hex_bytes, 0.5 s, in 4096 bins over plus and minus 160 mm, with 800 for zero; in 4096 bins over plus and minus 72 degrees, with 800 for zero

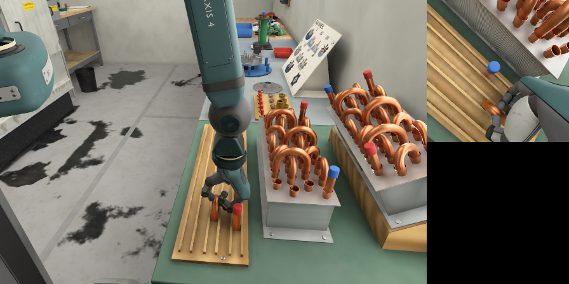R -5 447 447, -60 80 6, 79 60 -8, 1, tips 18 34 105, 19 58 107, 6 44 70. Base. Camera 468, 0 53 85, 100 1 0

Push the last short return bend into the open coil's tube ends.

80173A68480182282EFFF8008008008008008008038017D8800800800
